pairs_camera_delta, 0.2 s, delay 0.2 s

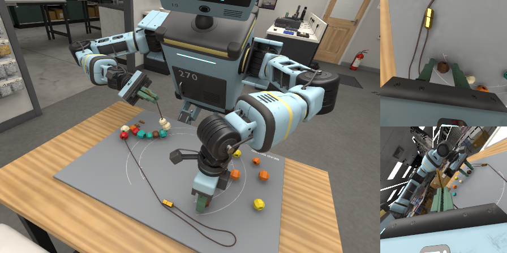R -118 -92 672, 75 44 -50, -57 80 -15, 4. L 36 191 542, -10 82 57, 37 -50 79, 44. Base. Camera 475, 11 -82 -56

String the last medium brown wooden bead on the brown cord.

R: grip=-3 | L: position x=-1 y=+0 z=+0 rotation rx=+0.0 ry=-0.1 rz=-0.1 grip=-44 | base forward=+0 left=+0 turn_left=+0.0
